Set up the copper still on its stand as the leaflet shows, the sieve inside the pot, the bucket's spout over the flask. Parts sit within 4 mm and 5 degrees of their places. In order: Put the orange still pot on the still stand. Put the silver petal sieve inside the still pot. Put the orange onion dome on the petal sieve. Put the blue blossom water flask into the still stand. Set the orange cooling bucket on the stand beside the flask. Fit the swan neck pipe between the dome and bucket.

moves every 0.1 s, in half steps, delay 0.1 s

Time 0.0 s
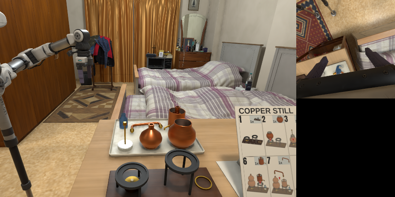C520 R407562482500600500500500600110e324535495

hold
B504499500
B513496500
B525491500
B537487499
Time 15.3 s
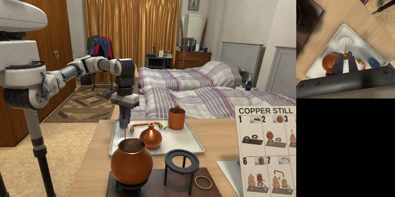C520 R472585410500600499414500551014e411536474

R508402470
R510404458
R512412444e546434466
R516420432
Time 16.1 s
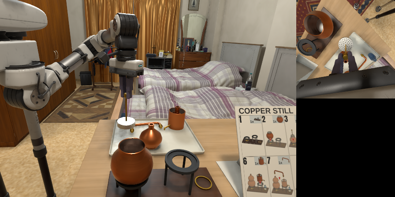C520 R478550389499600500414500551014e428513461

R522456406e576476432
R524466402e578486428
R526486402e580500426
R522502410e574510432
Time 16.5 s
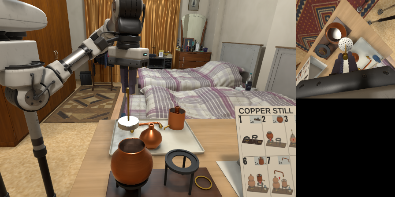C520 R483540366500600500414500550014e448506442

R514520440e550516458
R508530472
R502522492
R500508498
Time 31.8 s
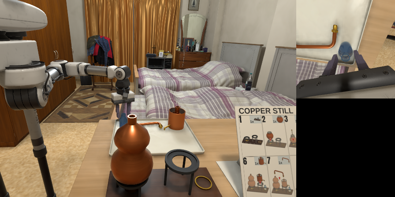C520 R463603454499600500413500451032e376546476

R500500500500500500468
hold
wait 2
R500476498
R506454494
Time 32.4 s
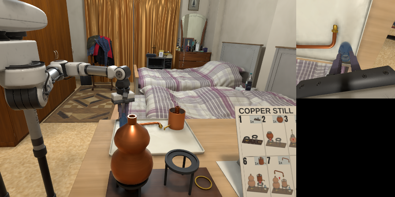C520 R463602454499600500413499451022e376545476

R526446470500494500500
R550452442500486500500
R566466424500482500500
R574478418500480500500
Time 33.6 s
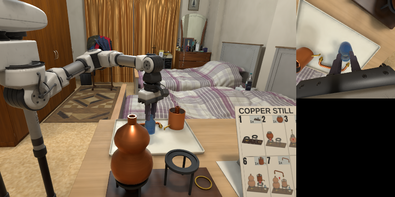C520 R501584413499600500435499424022e429529467

R576468422500482498500
R576466422500480498500
R576464422500480498500
R576466422500482498500
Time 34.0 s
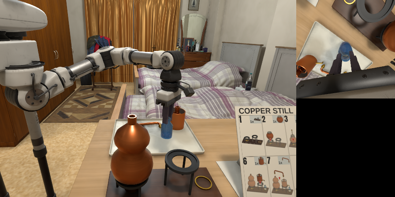C520 R517578396500600500447500415022e448525453

R576468422500482498500
R576472422500482500500
R576482420500480500500
R574500420500480498500
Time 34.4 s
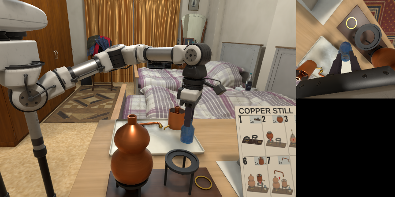C520 R534571379499600500459500409022e463522434

R560534428500484496500
R540570440500486498500
R516594462500490500500
R500600480
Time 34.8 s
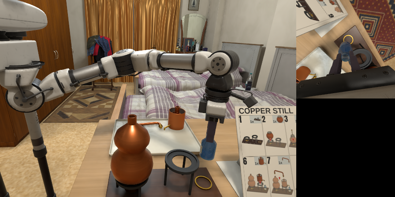C520 R547580362499600500472500404022e475529415

R492584492
R490558498
R494528500
hold
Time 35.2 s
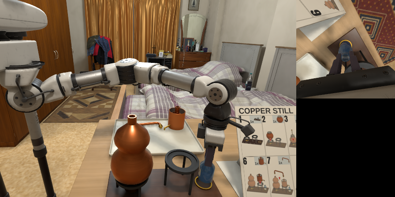C520 R545595360500600500473500404022e475535417

hold
R498500500
hold
R500504502
R498512502
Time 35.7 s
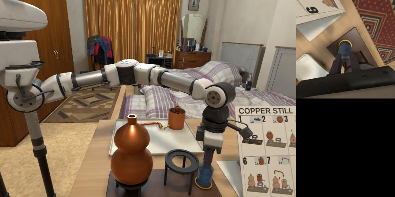C520 R545596360500600500473500404022e475535418

R498520502
R498520500
R500514500
R500506500
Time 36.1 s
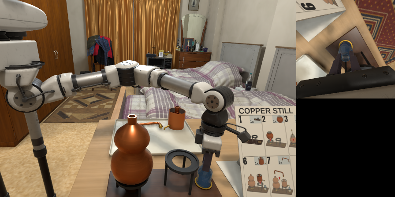C520 R545600361500600500473500404022e475537418

R500502500500498498500
hold
R500502500500500500500
R502502500500500500525
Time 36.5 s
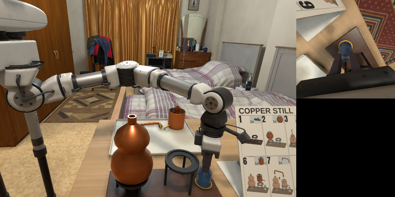C520 R545600361500600500473500404022e475537418

hold
R500502500
hold
hold
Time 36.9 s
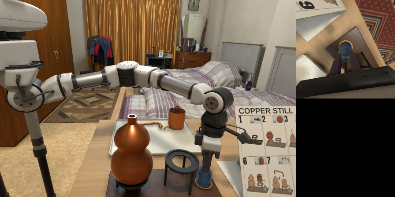C520 R545600361500600500473500404027e475537418

hold
hold
hold
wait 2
R500480500
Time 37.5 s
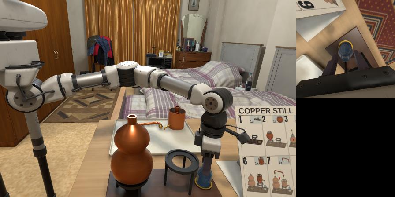C520 R545600361500600500473500404047e475537418

R500456504500502500500
R498432518500506500500
R496422536500512500500
R496428560500518500500
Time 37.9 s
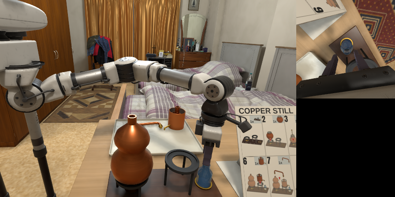C520 R544587365501600500469500405047e473531421

R494442580500526502500
R492460594500530502500
R492472600500532500500
R492484604500532500500
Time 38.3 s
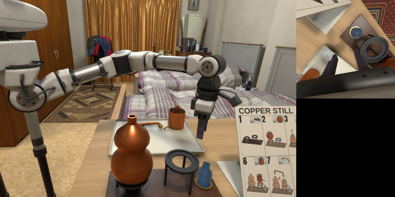C520 R543578381500600500453500412047e468527428

R490492606500532500500
R490498604500532500500
R492500604500534500500
R492502604502534500500
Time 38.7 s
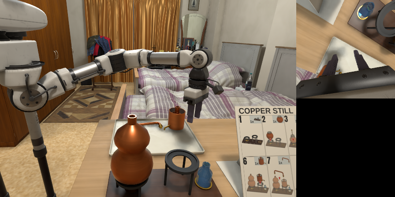C520 R541577403501600499433500426047e460527441

R492504606502532500500
R492506606500532502500
R492506604500534502500
R492506604500534500500
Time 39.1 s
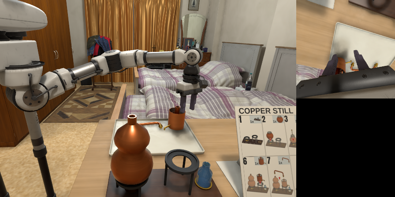C520 R539578429500600499415500448047e452530451

R492506606502534500500
R492506606502534500500
R492508602500532500500
R492514594500528500500
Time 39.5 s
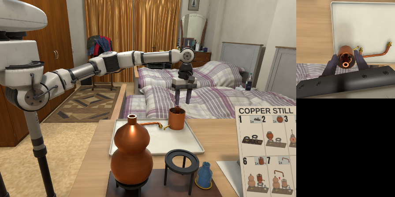C520 R537579448500600500405500468047e448531455

R492520578500526500500
R496528552502518500500
R498530526502508500500
R500522508
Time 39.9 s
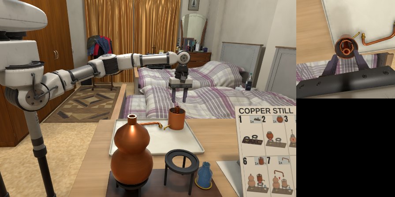C520 R536584463500600500401500483047e446535458

hold
hold
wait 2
R498512498
R496524498
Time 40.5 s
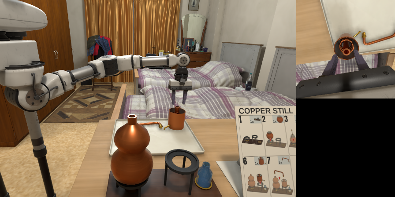C520 R536586463500600500401500483047e446536458

R496530500
R498528500
R500526500
R500522500
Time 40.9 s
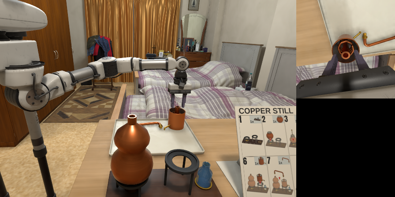C520 R535592463500600500401500483047e445539459

R500514500
hold
hold
R500500500500500498460
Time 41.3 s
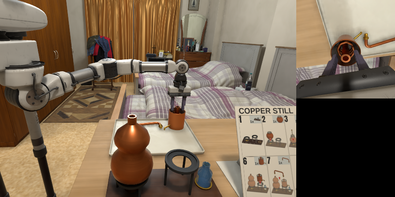C520 R535594463500600500401500483047e445540459

R500500500500500498460
R500500500500500500460
hold
R500500500500500500467
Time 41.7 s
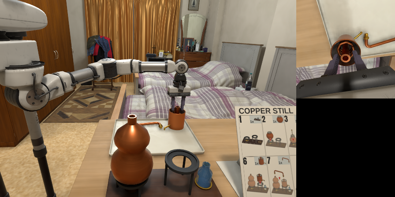C520 R535594463500600500401500483026e445540460

hold
hold
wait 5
R500480500
R500458496500498500500
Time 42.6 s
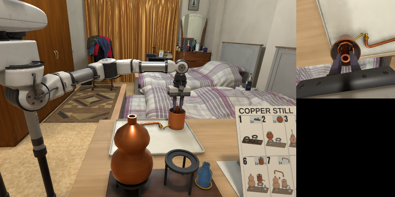C520 R535594463500600500401500483023e445540460

R498446478500486500500
R496448462500474500500
R494460452500466500500
R494470450500464500500
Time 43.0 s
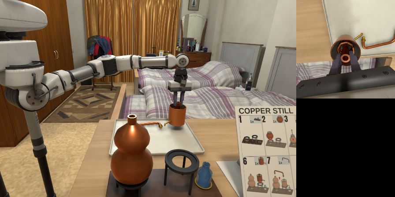C520 R535584457500600500405500470023e444534459

R492478450500464500500
R494480448500464500500
R494482448500462500500
R494484448498462500500
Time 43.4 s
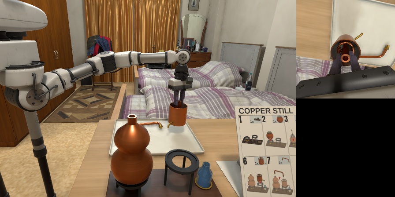C520 R533580448500600501414500448023e444531458

R494484450498464500500e502494496
R494484450500464500500
R494484448500464500500
R494484448500464500500
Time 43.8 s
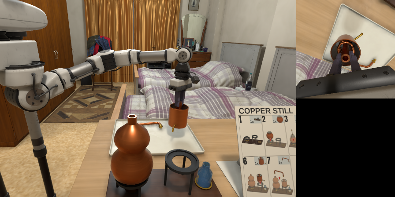C520 R532577436500600500434500425023e445528457

R494484448500464500500
R494484448500462500500
R494482450500462500500
R494482450500464500500
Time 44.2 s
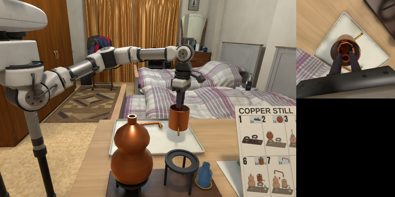C520 R531574424500600500458500409023e447525454

R494482448500464500500
R494482448500464500500
R492484450498464500500
R494484450500464498500
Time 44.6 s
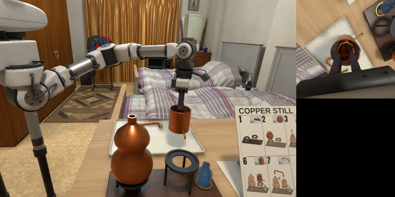C520 R530570413500600500483500401023e449521451

R494482450500462500500
R494482448500462500500
R494482448500464500500
R494480448500464500500
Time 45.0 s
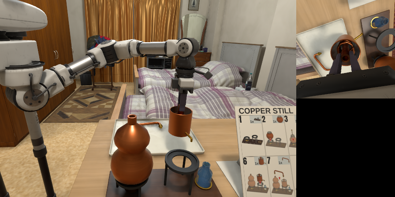C520 R529567403500600500511500401023e451517446

R494480450500464500500e516498482
R494480450500464498500e518510486
R494484450498464500500
R494482448498464500500
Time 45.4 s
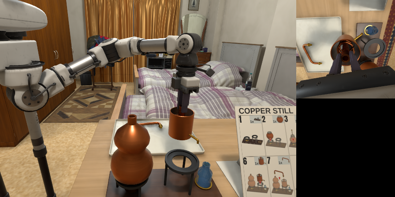C520 R528564393500600500534500406023e454517444

R494482448500462500500
R492482448500462500500e518494474
R494484450500464500500e522508478
R494484450500464500500e520504476
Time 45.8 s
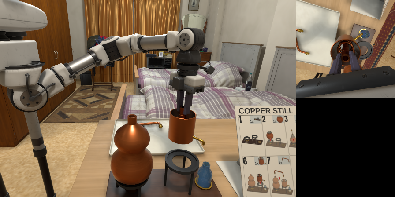C520 R526560381500600500562500421023e458515437

R494484448500464500500e514490472
R494486448500464500500
R494488450500464500500
R494492450500464500500e516498472
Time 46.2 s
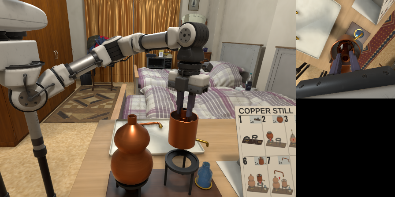C520 R525558371500600500578500438023e461514432

R494500450500464498500e522516476
R494512456500466500500
R496524470498478500500
R498528484498488500500
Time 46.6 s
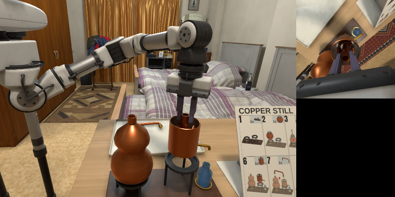C520 R524559360500600500593500463023e465515426

R500518496500496500500
R500504498
hold
hold
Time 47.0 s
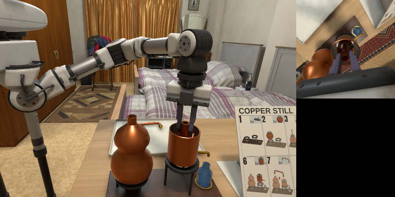C520 R524563358500600500594500465023e465516426

hold
hold
R502506500500498500500
R502514500500496500500
R502518500
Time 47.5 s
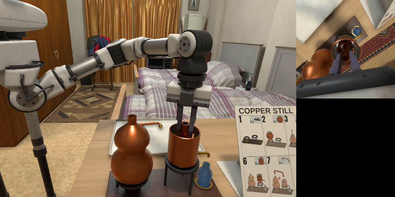C520 R524565358500600500594500467023e466517426

R500516500
R500510500
hold
hold
R500500500500494500500
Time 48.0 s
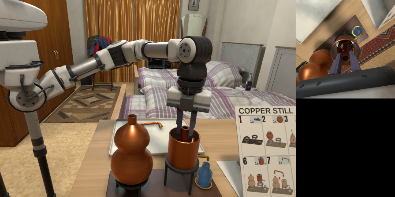C520 R524567358500600500594500467023e466518427

R500500500500492500500
R500500498500494498500
hold
hold
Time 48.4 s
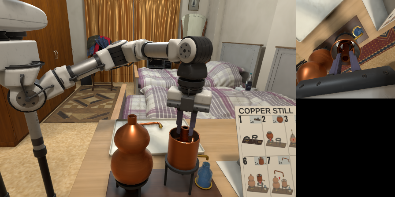C520 R524567358500600500596500470023e466518426

hold
R500502500500500500525
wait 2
R500502500
hold
